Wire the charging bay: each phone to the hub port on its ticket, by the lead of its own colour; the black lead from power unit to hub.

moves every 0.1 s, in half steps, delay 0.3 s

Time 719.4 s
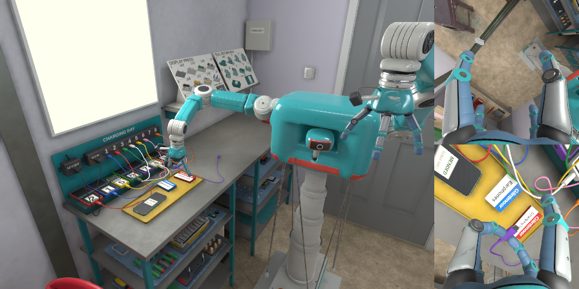C525 R449661523489599509561499580007t500490611i576500622m500510611r416500618e481590583 L591567386500600500416500554126t500573623i573500623m500427623r427500623e641546428

hold
hold
R489500509500498500500
R474502519500494500500
R457506529500492503500
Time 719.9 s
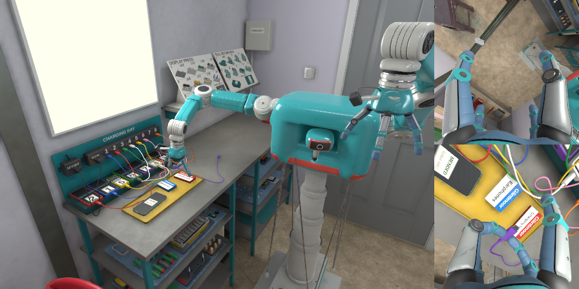C525 R449661523489599509560499580007t500490611i576500622m500510611r416500618e481590583 L591567385500600500416500554126t500573623i573500623m500427623r427500623e641546428

R445510534500492503500
R442512537501494502500
R445512534501494502500
R451512532
R458510525
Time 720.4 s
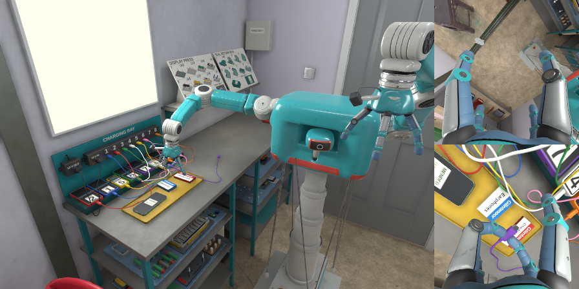C525 R440663529487599509556500583007t500490611i576500622m500510611r416500618e481591584 L591567386500600500416500554126t500573623i573500623m500427623r427500623e641546428

R469508519
R478504514
R488500508
hold
hold
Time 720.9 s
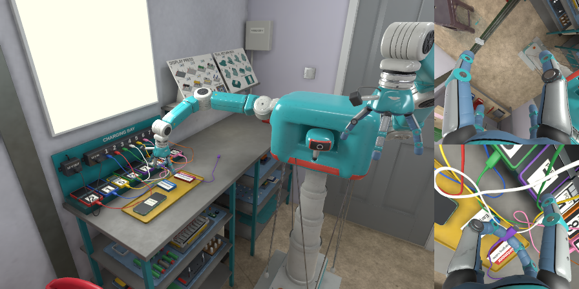C525 R427667536487599509554500584007t500490611i576500622m500510611r416500618e481594583 L591567385500600500416500554126t500573623i573500623m500427623r427500623e641546428

hold
hold
hold
hold
hold
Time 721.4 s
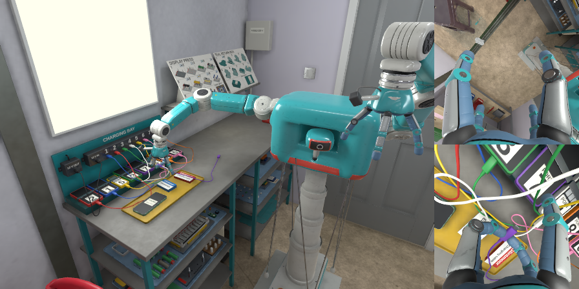C525 R426667537486599509554500584007t500490611i576500622m500510611r416500618e480595583 L591567385500600500416500554126t500573623i573500623m500427623r427500623e641546428

R500496500
hold
hold
hold
hold
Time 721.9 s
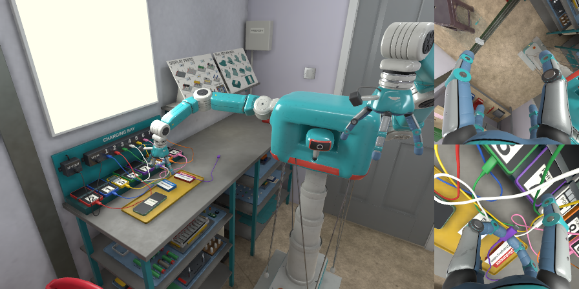C525 R426667537486599509554500584007t500490611i576500622m500510611r416500618e480595583 L591567385500600500416500554126t500573623i573500623m500427623r427500623e641546428

hold
Ri509500495r496500497
Ri511500494
Ri511500493r496500497
Ri510500493r496500497
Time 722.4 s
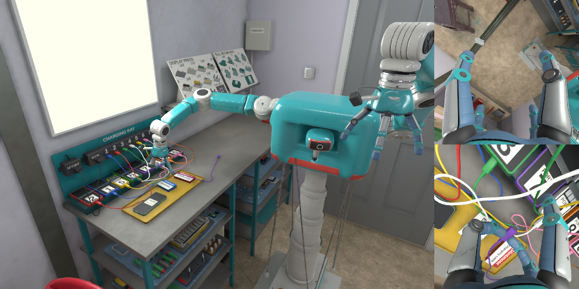C525 R426667536486599509554500584007t500490611i576500622m500510611r416500618e480595583 L591567385500600500416500554126t500573623i573500623m500427623r427500623e641546428

Ri508500494
Ri509500493
Ri508500493r496500497
hold
hold
